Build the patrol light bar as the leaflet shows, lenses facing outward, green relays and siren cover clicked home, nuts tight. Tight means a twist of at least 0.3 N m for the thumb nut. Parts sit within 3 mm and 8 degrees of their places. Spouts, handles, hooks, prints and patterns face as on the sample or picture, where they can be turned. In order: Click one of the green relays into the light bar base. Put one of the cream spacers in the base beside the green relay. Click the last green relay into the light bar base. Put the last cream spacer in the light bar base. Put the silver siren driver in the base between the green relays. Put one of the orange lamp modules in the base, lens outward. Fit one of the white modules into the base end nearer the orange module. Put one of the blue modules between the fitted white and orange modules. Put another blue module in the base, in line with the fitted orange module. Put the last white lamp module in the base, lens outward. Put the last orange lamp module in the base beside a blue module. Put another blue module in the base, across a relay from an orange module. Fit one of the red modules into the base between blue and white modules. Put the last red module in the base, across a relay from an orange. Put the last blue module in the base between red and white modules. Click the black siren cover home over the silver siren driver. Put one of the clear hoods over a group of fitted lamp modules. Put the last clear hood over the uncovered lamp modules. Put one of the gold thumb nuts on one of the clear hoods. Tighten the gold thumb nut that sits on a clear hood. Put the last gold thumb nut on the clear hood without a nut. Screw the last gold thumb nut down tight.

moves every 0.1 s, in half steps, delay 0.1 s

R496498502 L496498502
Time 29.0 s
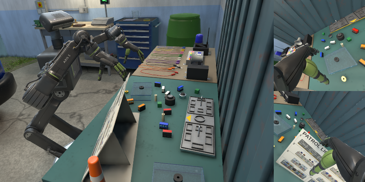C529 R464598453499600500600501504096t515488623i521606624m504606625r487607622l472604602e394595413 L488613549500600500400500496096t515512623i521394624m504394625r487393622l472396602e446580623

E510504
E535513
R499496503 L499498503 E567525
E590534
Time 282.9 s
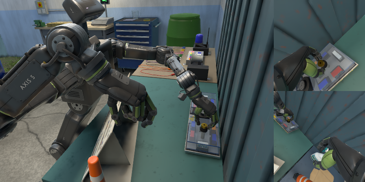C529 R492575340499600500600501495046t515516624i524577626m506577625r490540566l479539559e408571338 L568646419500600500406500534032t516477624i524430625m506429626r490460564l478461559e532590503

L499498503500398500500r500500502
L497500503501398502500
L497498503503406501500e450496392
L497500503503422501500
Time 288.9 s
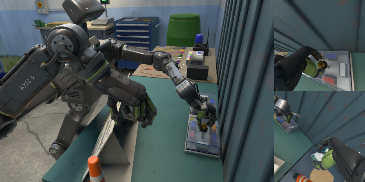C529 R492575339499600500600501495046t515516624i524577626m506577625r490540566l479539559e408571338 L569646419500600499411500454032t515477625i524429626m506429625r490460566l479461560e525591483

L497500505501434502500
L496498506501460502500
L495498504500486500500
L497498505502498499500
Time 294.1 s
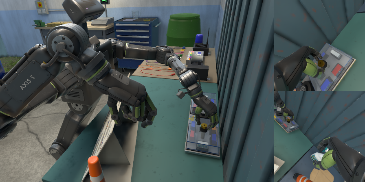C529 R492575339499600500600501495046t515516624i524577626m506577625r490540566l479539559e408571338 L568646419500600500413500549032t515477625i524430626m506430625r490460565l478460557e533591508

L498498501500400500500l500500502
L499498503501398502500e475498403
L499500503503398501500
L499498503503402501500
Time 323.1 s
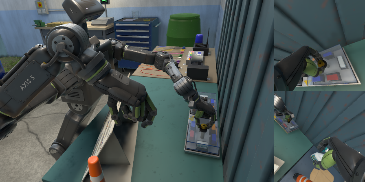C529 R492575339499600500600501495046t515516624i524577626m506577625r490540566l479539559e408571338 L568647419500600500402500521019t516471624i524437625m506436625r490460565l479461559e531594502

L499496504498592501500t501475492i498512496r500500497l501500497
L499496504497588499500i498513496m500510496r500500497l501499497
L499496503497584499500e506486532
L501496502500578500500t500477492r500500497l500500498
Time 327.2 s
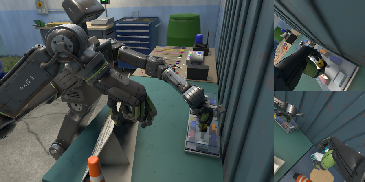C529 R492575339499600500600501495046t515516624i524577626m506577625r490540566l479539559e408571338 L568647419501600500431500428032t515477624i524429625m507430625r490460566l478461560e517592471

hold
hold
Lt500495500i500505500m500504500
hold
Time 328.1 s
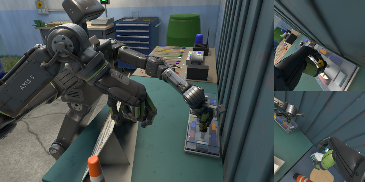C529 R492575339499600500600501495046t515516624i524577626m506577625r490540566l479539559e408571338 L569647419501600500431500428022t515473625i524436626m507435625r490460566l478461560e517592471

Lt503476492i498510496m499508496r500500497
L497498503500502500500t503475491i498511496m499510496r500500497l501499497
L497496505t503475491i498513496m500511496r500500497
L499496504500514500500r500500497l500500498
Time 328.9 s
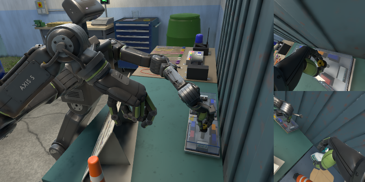C529 R492575339499600500600501495046t515516624i524577626m506577625r490540566l479539559e408571338 L568647419500600501407501462018t516470624i524436625m506437625r490460560l479460554e526593485

L499494503497598499500
L499494503499600498500
L498494501500600500500t497478492m500507497r500499498l500499498e520494580
L498494501498598501500
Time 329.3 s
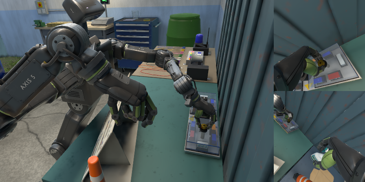C529 R492575340499600500600501495046t515516624i524577626m506577625r490540566l479539559e408571338 L568647420500600501406500535018t518470624i524436625m506437625r490459557l478459552e532592505

L496494501498594501500t496479493i498512496r500499499e509494552
L496494501497588499500r499498499e506488532
L498494501497580499500
L498492501497576499500t493480493
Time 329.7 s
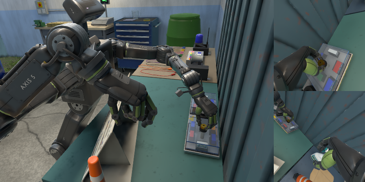C529 R492575340499600500600501495046t515516624i524577626m506577625r490540566l479539559e408571338 L568647420500600500447500585017t522469624i524436625m506437625r490457556l478458551e534591514

L498492501497566499500
L499494503499548498500t489482493
L499494503499532498500t487482493i499511497m500506498
L497494503500528500500t485482493m501505498
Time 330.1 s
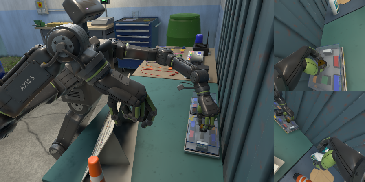C529 R492575339499600500600501495046t515516624i524577626m506577625r490540566l479539559e408571338 L568647419501600500482500598016t523469624i523436625m505439624r490457556l478458551e533594512

L497494503500528500500
L497494503500526500500t486483494
L497494503500526500500t486484494i499510497m501504498
L497494503500528500500
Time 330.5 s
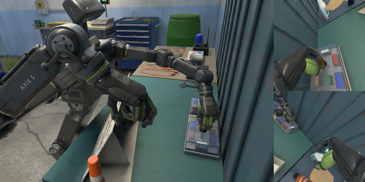C529 R492575339499600500600501495046t515516624i524577626m506577625r490540566l479539559e408571338 L568647419500600500500500600016t524469624i523436626m506439624r490457556l478458551e532596509

L497498503500496500500t485485495i499509497
Lm501503499
L497496505
hold
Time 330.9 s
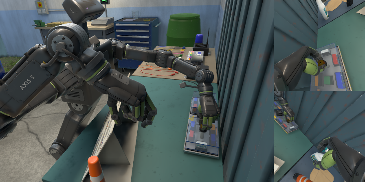C529 R492575339499600500600501495046t515516624i524577626m506577625r490540566l479539559e408571338 L568647419500600500497500600016t523469624i523436625m506438625r490457556l478458551e532596510

hold
L499496503t493490497i500507498m500503499
L499494503t496496499i500502499m500501499
L499490503t500501500i500499500m500499500
L499486503t499503500i499497500m500496500
L497478503t498505500i500495500m500495500
L497476505t494511500i500490500m500488500r500502504l501502504
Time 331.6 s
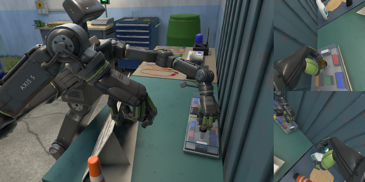C529 R492575339499600500600501495046t515516624i524577626m506577625r490540566l479539559e408571338 L568645419500600500498500600022t524472624i523434625m506436625r490457556l478458551e533595510

L499480504t493510500i500492500m500491500r500501504l500501503
L499486503t494506500r500502507l501502506
L497492503t496502500i500499500l500500503
L497496503r500500504l500500503
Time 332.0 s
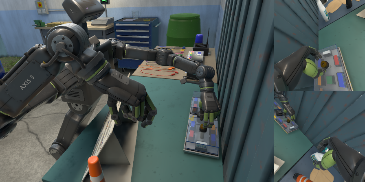C529 R492575339499600500600501495046t515516624i524577626m506577625r490540566l479539559e408571338 L568642419500600500498500600040t517481624i523425625m506426625r490459562l478460556e533593510

Lt498500500r500500502l500500502
Lr500500502
L499498503500498500500t499496500i500504500m500504501r500501502l501501502
L498500501500484500500t500493499i500503500m500502500r500500501
L496502501500466500500t500496500i500504500m500503500r500500501
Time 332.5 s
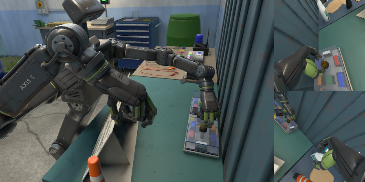C529 R492575339499600500600501495046t515516624i524577626m506577625r490540566l479539559e408571338 L568642419500600500496500600037t515479624i524427625m506427625r490460565l478461559e533593510

L497504503500448500500t500492499i500504499m500504499r500500499l500500499
L497506505500436500500t500502500i500501500m501500500r500500501l501500500
L495508504500426500500t500502500m500500501e497516505
L497510503500418500500m500499501r500500501l500500501e494530489
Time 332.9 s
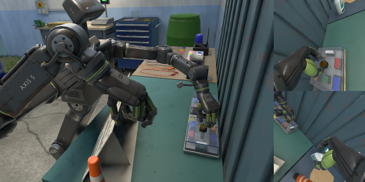C529 R492575340499600500600501495046t515516624i524577626m506577625r490540566l479539559e408571338 L568643420500600500456500590029t515475624i524430625m506430625r490460566l479461559e533593515

L498512501498414501500
L498510501500412500500
L498508501500416500500
L499508503500426500500
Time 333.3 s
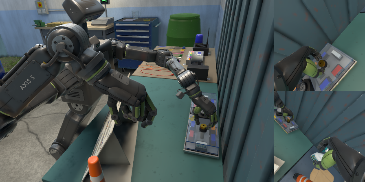C529 R492575339499600500600501495046t515516624i524577626m506577625r490540566l479539559e408571338 L567646419500600500411500545032t515477624i524430625m506429626r490460566l478461560e532596507

L499506503500444500500
L497504503500462500500e491498461
L497502505500478500500
L499498504500490500500
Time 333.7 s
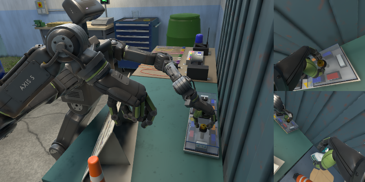C529 R492575339499600500600501495046t515516624i524577626m506577625r490540566l479539559e408571338 L567647419501600499400501509032t515477624i524430625m506429626r490460566l478461560e530597499

hold
hold
L500496500t500496500i500505500m500506499
L499494498
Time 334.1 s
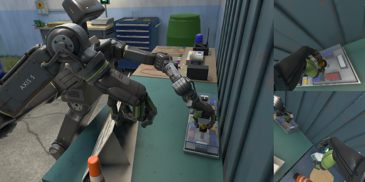C529 R492575339499600500600501495046t515516624i524577626m506577625r490540566l479539559e408571338 L567648419501600500400501506032t515477624i524430625m506429626r490460566l478461560e530597499

L499494498500502500500t500496500i500505500m500506500
L498496501500508500500t500497500i500505500m500505500
L497498503500524500500t500497500m500499500
L497498503500542500500t500499501i500501500
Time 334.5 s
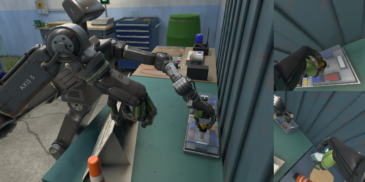C529 R492575339499600500600501495046t515516624i524577626m506577625r490540566l479539559e408571338 L568647419501600500401501511022t515473624i524436626m506435626r490460566l478461560e530596500

L496498501500566500500t500492498i499504498m500506498r500500499l501500499
L497498503500584500500t501485495i499508497m500511496r500500497l501500497e511496553
L499498504500590500500t501481494i499510497m500512496
L497496503498592501500t499479492i499512496m500511495r500500497l501500497e506490536
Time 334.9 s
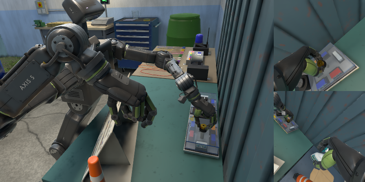C529 R492575339499600500600501495046t515516624i524577626m506577625r490540566l479539559e408571338 L567647419500600501420500560018t519470624i524437625m506437625r490460565l479461558e533596511

L496496501498586501500t495479492i498513496m500510496r500500497l501499497
L496494501497580499500t491479492
L496494501497568499500t486480493r500500497l500500498
L496494501497548499500t483480493m500506498r500500497l500500498
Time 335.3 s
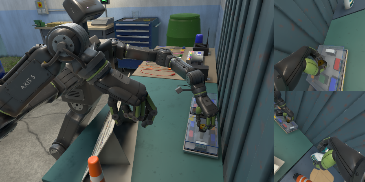C529 R492575340499600500600501495046t515516624i524577626m506577625r490540566l479539559e408571338 L568647419500600500469500595014t528468623i524437625m505441624r490460561l479460555e533596513

L496494499498534501500t482481493m501503499l500500498
L496494501500530500500t481483493i499512496m501501499r500499497l500499498
L496494501499528498500t481485494i499511496
L497494503499528498500t482486495m501501499l500499499
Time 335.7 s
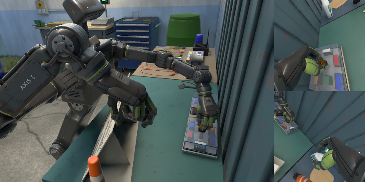C529 R492575339499600500600501495046t515516624i524577626m506577625r490540566l479539559e407571338 L567647419500600500494500600015t526469623i523438625m506440624r490459558l479460552e532598509

L502496506500526500500t484486495i499508498m501504498r500499499l500499499
L502496506500526500500t484485494
L502496506499526498500i499508497r500499499l500499499
L502496506501524497500
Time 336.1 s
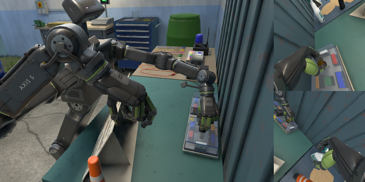C529 R492575339499600500600501495046t515516624i524577626m506577625r490540566l479539559e408571338 L567647419500600499512501599014t525468623i524438625m506439624r490458557l478459551e531598505

L500496506502524499500
L500494506502524499500t482484494i499509497m501506497r499499499
L499494504502524499500t482483493m501507497
L497498503500498500500i499510497
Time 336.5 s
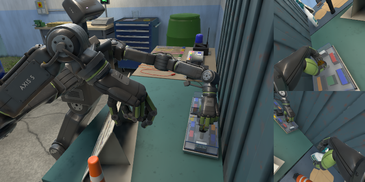C529 R492575339499600500600501495046t515516624i524577626m506577625r490540566l479539559e408571338 L567647419500600500528500596012t527466623i524438624m506440624r490458556l478458551e530597499

Li499509497r500499500
hold
L497496505500502500500
hold
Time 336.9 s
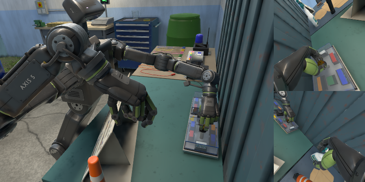C529 R492575340499600500600501495046t515516624i524577626m506577625r490540566l479539559e408571338 L567647419500600499524501597012t527467623i525439624m506440624r490457556l478458551e530598502

Lt487486495i499506498m500506498
Lt494495499i499502499m500502499
L499494503t500501500i500499500m500499500
L499492503t500503500i500497500m500497500
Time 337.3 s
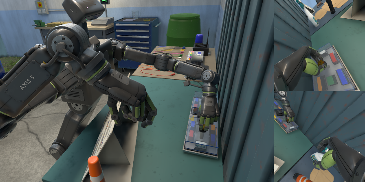C529 R492575339499600500600501495046t515516624i524577626m506577625r490540566l479539559e408571338 L567647419500600499525501597013t529467623i525438625m505439624r490457556l478458551e530598502

L497488503t499505500i500496500m500495500
L497480503t492513501i500489500m501487500r500500503l500501501
L497476503t489515502i499490501m501487501r500502506l501502505
L497478503t490509501m501492501r500501504l501502504
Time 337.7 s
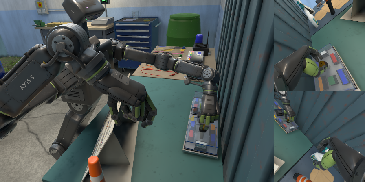C529 R492575339499600500600501495046t515516624i524577626m506577625r490540566l479539559e408571338 L567644419500600499525501597036t522479624i525428625m506428624r490457559l478459552e531597502

L499484503t493502501r500502505l501502506
L499490503r500501504
Lt498499500r500502503l500500504
Lr500500502l500500502
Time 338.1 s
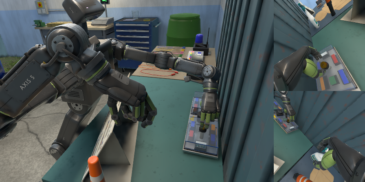C529 R492575339499600500600501495046t515516624i524577626m506577625r490540566l479539559e408571338 L567642419500600499525501597040t516481625i524426625m506425625r490460564l479461558e531596502

Li500499500r500500502
L496498506t500501500i500498500m500499500
L483500512500506500500
L464504518500512500500
L440506528500522500500
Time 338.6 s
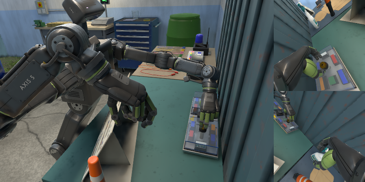C529 R492575339499600500600501495046t515516624i524577626m506577625r490540566l479539559e408571338 L565642420500600499528501596042t515481624i524424626m506424625r490460566l478461559e531597505

L421508536500528500500e503516554
L409510543500532500500
L403512544500536500500
L401514545500536500500
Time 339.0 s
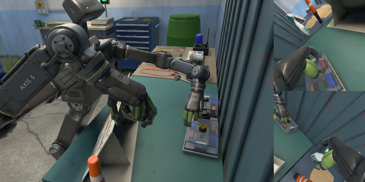C529 R492575340499600500600501495046t515516624i524577626m506577625r490540566l479539559e408571338 L547645428500600499548500587042t515482624i524424626m506424625r490460566l478461559e532602518

L403512544501536502500
L403512544501536502500e494514533
L405512544501536502500e495508529
L414510539503532501500
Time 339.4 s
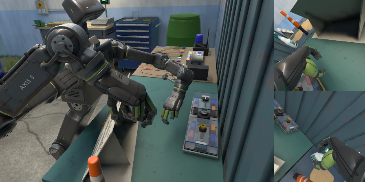C529 R492575339499600500600501495046t515516624i524577626m506577625r490540566l479539559e408571338 L526648437500600499570500571042t515482624i524424626m506424625r490460566l478461559e530605527

L426508533500526500500
L444508527500520500500
L464504518501514502500
L482502510
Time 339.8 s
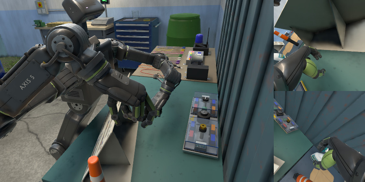C529 R492575339499600500600501495046t515516624i524577626m506577625r490540566l479539559e408571338 L511650443500600499582500557042t515482624i524424626m506424625r490460566l478461559e529607529

L493500504500502500500
hold
hold
hold
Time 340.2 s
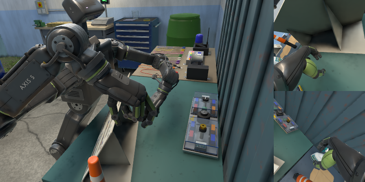C529 R492575339499600500600501495046t515516624i524577626m506577625r490540566l479539559e408571338 L510650444500600500583500555042t515482624i524424626m506424625r490460566l478461559e529608529

hold
B500503500
B498513500
B496527500
B494541499
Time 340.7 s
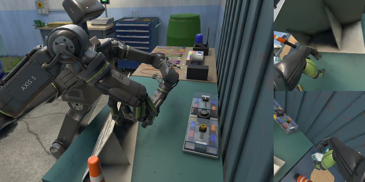C529 R493576343499600501600501495046t515516624i524577626m506577625r490540566l479539559e409570343 L511650448500600500583500555042t515482624i524424626m506424625r490460566l478461559e530607535

B493551499
B492556499
B492555500
B493549500
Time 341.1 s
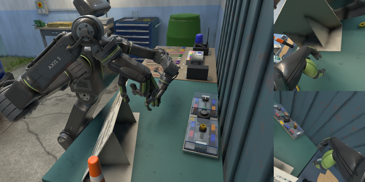C529 R497574370499600500600501495046t515516624i524577626m506577625r490540566l479539559e413570367 L515650474500600499583501555042t515482624i524424626m506424625r490460566l478461559e534608559

L497498491 B495538499
B497525499
B499511500
hold
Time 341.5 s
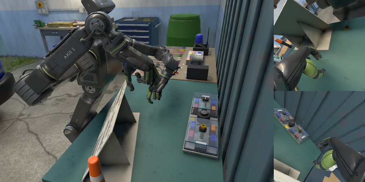C529 R499575382499600500600501494046t515516624i524577626m506577625r490540566l479539559e414571379 L518650486500600499583501555042t515482624i524424626m506424625r490460566l478461559e537607570

hold
hold
hold
hold
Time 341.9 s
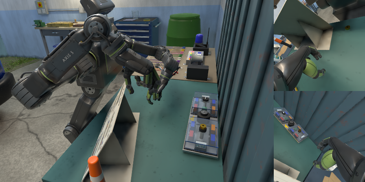C529 R499576379499600501600501494046t515516624i524577626m506577625r490540566l479539559e414571378 L517650484500600500583500555042t515482624i524424626m506424625r490460566l478461559e537607570

hold
hold
hold
R498498501 L488498515500506500500
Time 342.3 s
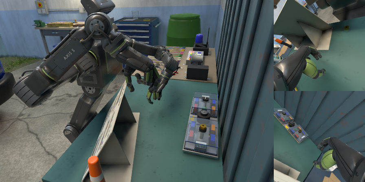C529 R499575380499600500600501494046t515516624i524577626m506577625r490540566l479539559e415571379 L518650485500600500583500555042t515482624i524424626m506424625r490460566l478461559e537608570

L473498532500512500500
L458500552500520500500
L444500565500526500500
L432500569500530500500
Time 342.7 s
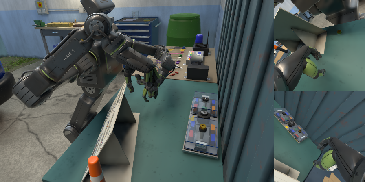C529 R499575380499600500600501494046t515516624i524577626m506577625r490540566l479539559e415570379 L509650494500600499590500543042t515482624i524424626m506424625r490460566l478461559e535608576

L425500565500532500500
L418500559500532500500e495500516
L414500552502532499500
L410498538503532501500
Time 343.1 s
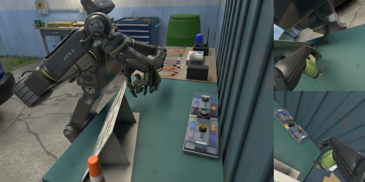C529 R499575380499600500600501494046t515516624i524577626m506577625r490540566l479539559e415571379 L491650507501600499598499519042t515482624i524424626m506424625r490460566l478461559e534609581

L403500526501532502500
L401504512500532500500
L404508502500530500500
L417516498501526502500
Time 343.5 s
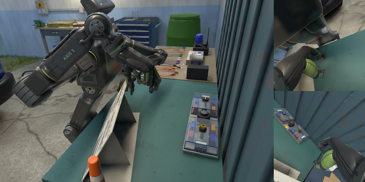C529 R499575380499600500600501494046t515516624i524577626m506577625r490540566l479539559e415570379 L470651510501600500600499495042t515482624i524424626m506424625r490460566l478461559e534615568

L437526500501520502500
L463528502500512500500
L482526504
L495514504
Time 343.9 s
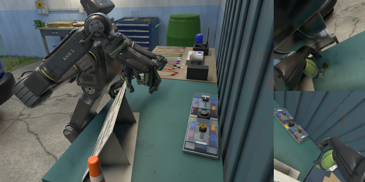C529 R499575380499600500600501494046t515516624i524577626m506577625r490540566l479539559e415570379 L461657510500600500599500485042t515482624i524424626m506424625r490460566l478461559e531621560

hold
hold
hold
L498500501500502500500
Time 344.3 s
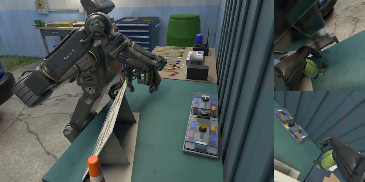C529 R499575380499600500600501494046t515516624i524577626m506577625r490540566l479539559e415570379 L461658510500600500599500485042t515482624i524424626m506424625r490460566l478461559e531621560

hold
L499506503
L501514502
L500522500
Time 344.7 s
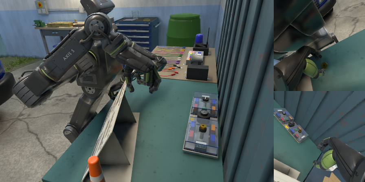C529 R499575380499600500600501494046t515516624i524577626m506577625r490540566l479539559e415570379 L461660510500600500599500484042t515482624i524424626m506424625r490460566l478461559e530622560

L500526500
L501524502
L499520503
L499516503
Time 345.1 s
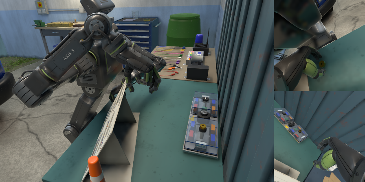C529 R499575380499600500600501494046t515516624i524577626m506577625r490540566l479539559e415570379 L461665509500600500599500484042t515482624i524424626m506424625r490460566l478461559e529624561

L500510500
hold
L499500503
hold
Lt499501500
Lt499494500i500506500m500506500
